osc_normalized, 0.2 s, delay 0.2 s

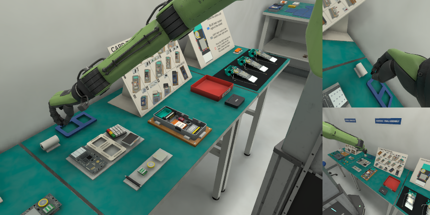R 331 -665 919, 9 -22 -97, 62 -75 22, 3, tips 15 37 124, 24 55 126, 7 55 125, -10 43 56. Base. Camera 499 67 1443, -52 -64 -57, -78 63 0

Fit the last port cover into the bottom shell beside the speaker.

[-0.006, 0.117, 0.003, 0.002, 0.024, 0.193, 1.00, 0.000, 0.000, 0.000, 0.000, 0.000, 0.000, 0.000, 0.000, 0.000, 0.000, 0.000, 0.000, 0.000, 0.000, 0.000]
